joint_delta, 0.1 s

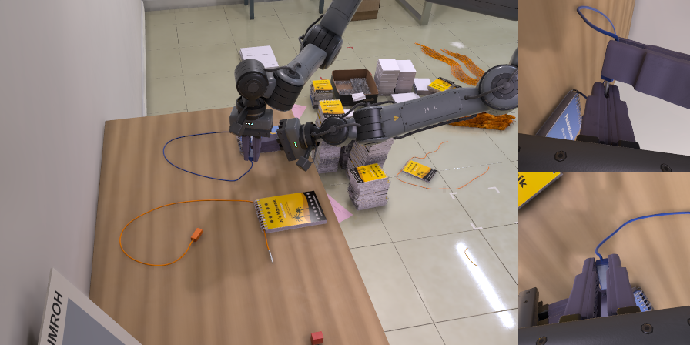R joints 29 14 -17 78 60 -113 107, 554 -317 69, 2 0 -100, 41 -91 1, 13. L joints 43 -12 -80 48 -5 0 -48, 512 -331 62, 37 -86 -34, 14 -31 94, 3. Torso joints 449. Base. Camera 1319 235 830, -62 -43 -66, -56 83 -1

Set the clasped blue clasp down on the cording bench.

R502502496494497494503487 L498501501501508492498497 B500500500
